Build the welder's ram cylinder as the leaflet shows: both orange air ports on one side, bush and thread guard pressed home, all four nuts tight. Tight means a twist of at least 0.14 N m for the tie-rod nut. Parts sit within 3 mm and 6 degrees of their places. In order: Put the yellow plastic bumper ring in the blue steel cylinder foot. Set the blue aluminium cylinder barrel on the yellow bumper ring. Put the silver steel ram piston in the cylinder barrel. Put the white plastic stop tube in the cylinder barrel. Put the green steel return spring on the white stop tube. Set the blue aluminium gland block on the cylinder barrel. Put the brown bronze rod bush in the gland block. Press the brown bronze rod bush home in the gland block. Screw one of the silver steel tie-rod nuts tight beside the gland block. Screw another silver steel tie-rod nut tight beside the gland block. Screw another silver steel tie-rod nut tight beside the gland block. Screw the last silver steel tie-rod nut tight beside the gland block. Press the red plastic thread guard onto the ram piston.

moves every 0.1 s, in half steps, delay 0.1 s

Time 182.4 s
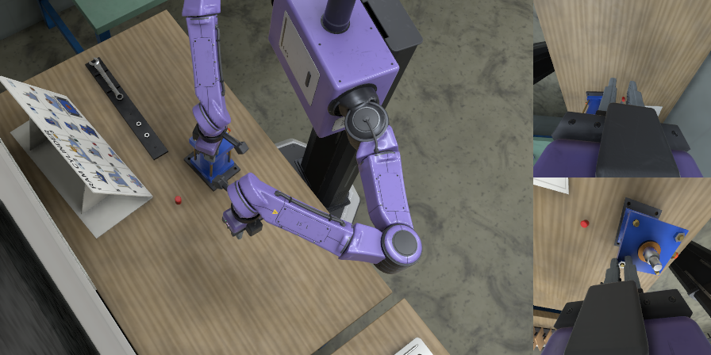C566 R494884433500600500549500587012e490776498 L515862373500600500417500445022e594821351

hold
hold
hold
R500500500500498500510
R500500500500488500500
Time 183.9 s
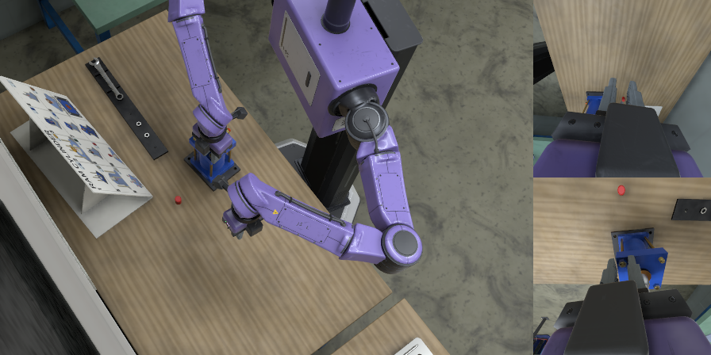C566 R494884433500600500414500550022e474792506 L515862373500600500417500445022e594821351

R500502500500352500500e469560518
R500502500500352500500
R500500500500354500500e477558515
R500500500500354500500
R500500500500354500500e483556511
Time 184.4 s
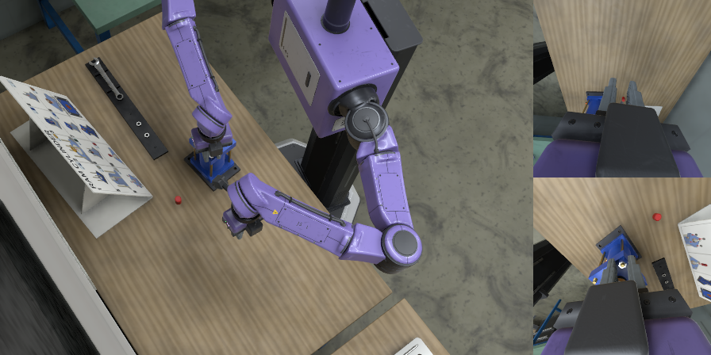C566 R494884433500600500413500451022e469803509 L515862373500600500417500445022e594821351

R500500500500354500500
R500500500500354500500e487552511
R500500500500352500500e489552511
R500500500500352500500
R500500502498352502500e494552508
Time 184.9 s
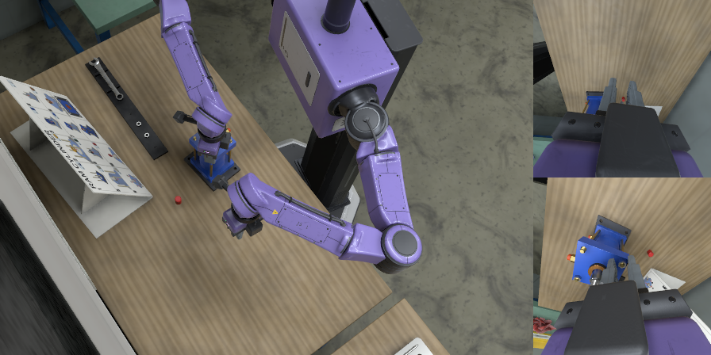C566 R494884433500600500498500400022e467814511 L515862373500600500417500445022e594821351

R500500502498354500500
R500502502500354500500e498556508
R500502500500354500500
R500502500500356500500e502550504
R500500500500374500500
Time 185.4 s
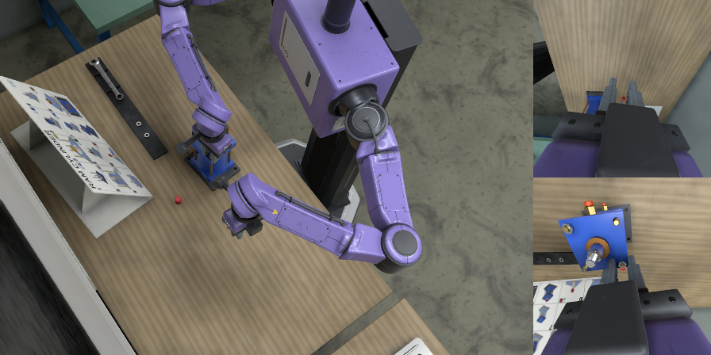C566 R494884433500600500585500447022e466824512 L515862373500600500417500445022e594821351

R500500500500398500500e504536500
R500500500500436500500
R500498500498470500478
R500500500498514500500
R500498500500550500500
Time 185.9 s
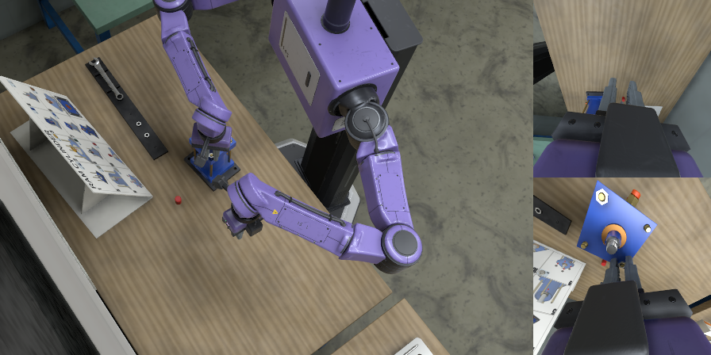C566 R494884433500600500599500488012e467828513 L515862373500600500417500445022e594821351

R500500500500590500500e498472496
R500500500500616500500
R500500500500634500500e498458496
R500500500500640500500
R500500500500642500500e500456496
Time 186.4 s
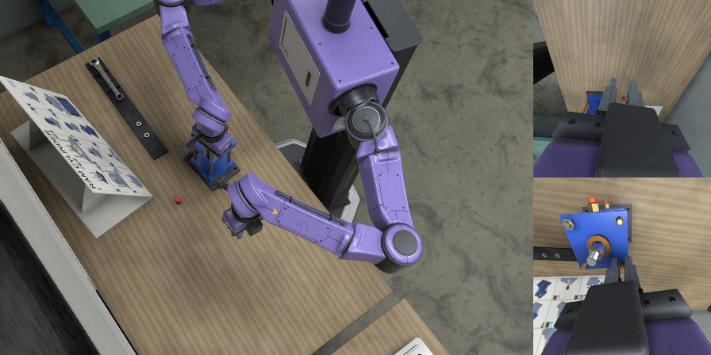C566 R494884433500600500563500422012e466821512 L515862374500600500417500445022e594821351

R500500500500642500500
R500500500500644500500e504452494
R500500500500644500500e506452492
R500500500502644500500
R500500500500642500500e511450491
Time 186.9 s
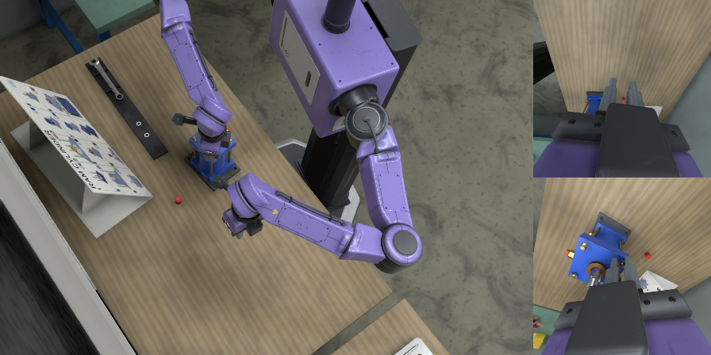C566 R494884433500600500467500405012e467811511 L515862373500600500417500445022e594821351

R500500500500642498500
R500500500500642500500e512452493
R500500500500644500500
R500500500500644500500e519450487
R500500500500644500500
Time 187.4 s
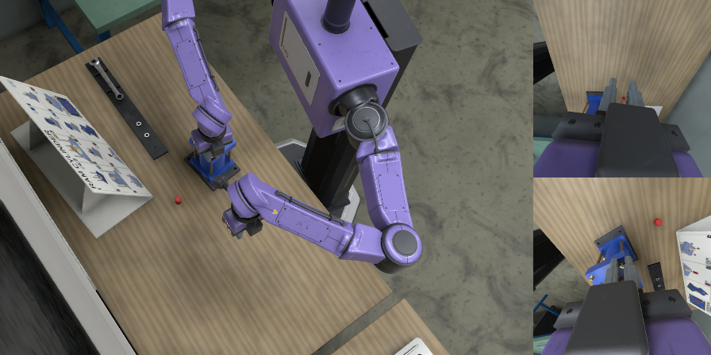C566 R494884433500600500403500477012e470800508 L515862374500600500417500445022e594821351

R500500500500642500500e525448485
R500500500500642500500
R500500500500642500500e531448484
R500500500500644500500
R500500500500636500500e535454482
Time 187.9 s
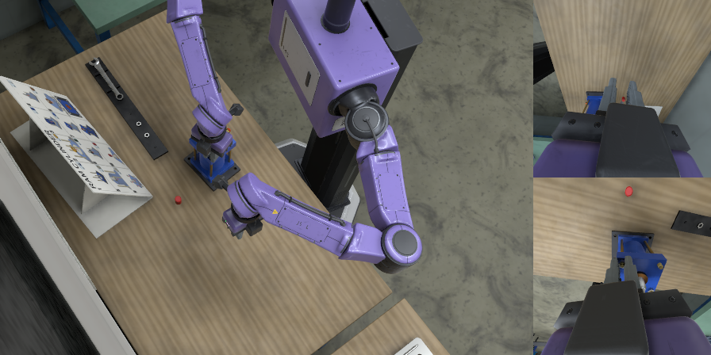C566 R494884433500600500429500570012e476789505 L515862373500600500417500445022e594821351

R500500500500598500500
R500500500500554500500
hold
hold
hold
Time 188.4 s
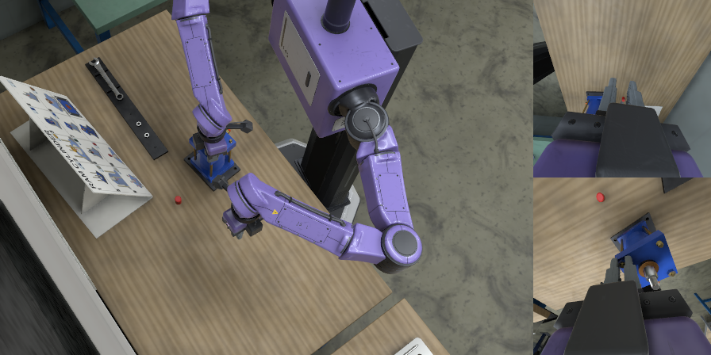C566 R494884433500600500465500593012e479785503 L515862373500600500417500445022e594821351

hold
R500500500500518500500
R500500500500530500500
R500500500500530500500
hold
hold
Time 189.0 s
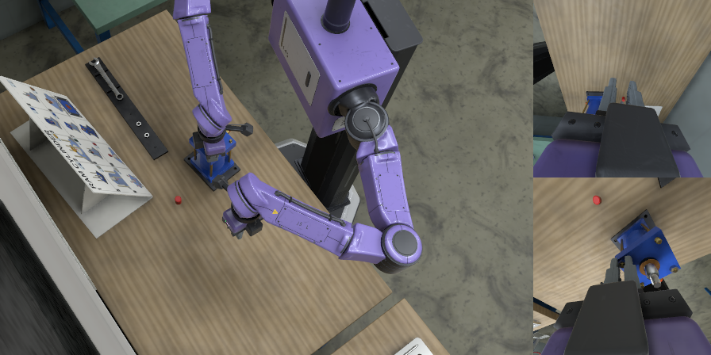C566 R494884433500600500477500597012e481783502 L515862373500600500417500445022e594821351

hold
hold
R500500500500514500500
R500500500500524500500
R500500500500524500500
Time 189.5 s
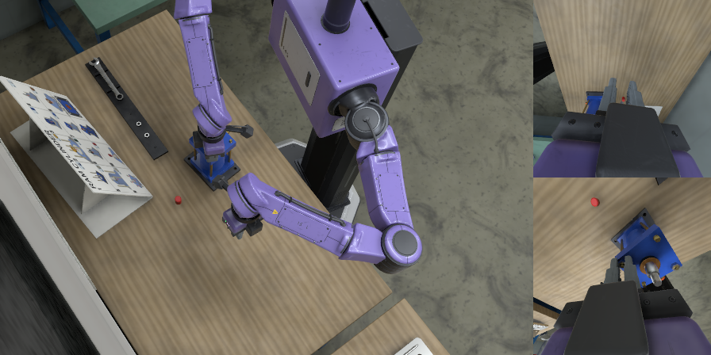C566 R494884433500600500483500599012e482783502 L515862373500600500417500445022e594821351

hold
hold
hold
hold
R500500500500502500510
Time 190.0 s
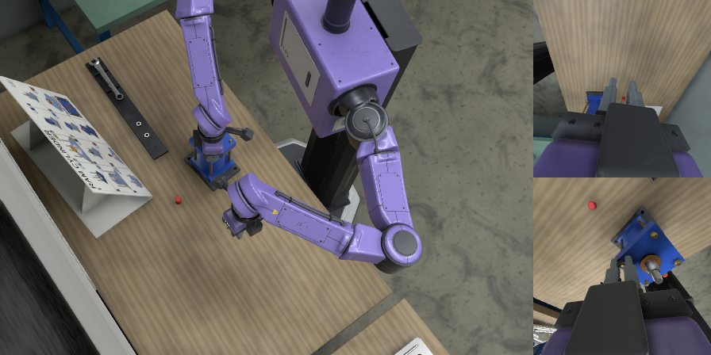C566 R494884433500600500489500599012e482782501 L515862373500600500417500445022e594821351

hold
hold
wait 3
R500472500e497492514
R498446502500498500500
R490418507500496500500
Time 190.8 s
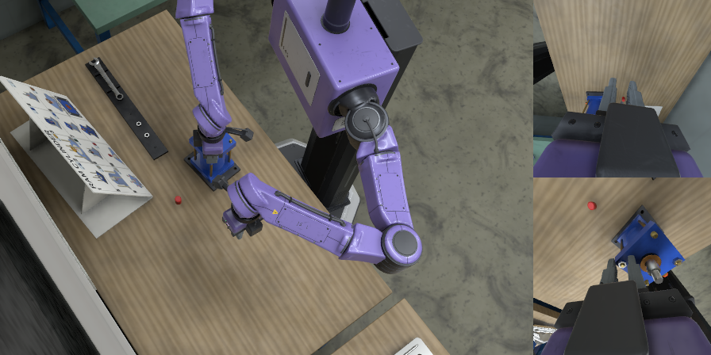C566 R494882433500600500490500599022e482781503 L515862373500600500417500445022e594821351

R481410515500486500500
R473424520500452500500e477488555
R465448524500414500503e459518556
R454474531500382500500e443544559
R444488537500366500500e440556561
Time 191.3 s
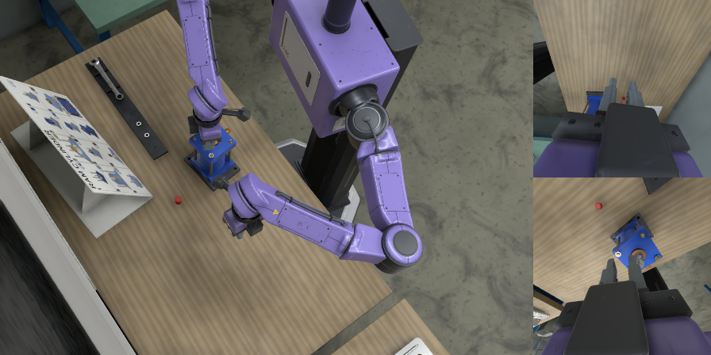C566 R490867436500600500461500592025e478779514 L515862373500600500417500445022e594821351

R438496541502358500500e442562565
R435498544502356500503e448566563
R435500544500356502500e454568564
R435500544500356502500e460568564
R436502542500356502500e469566558
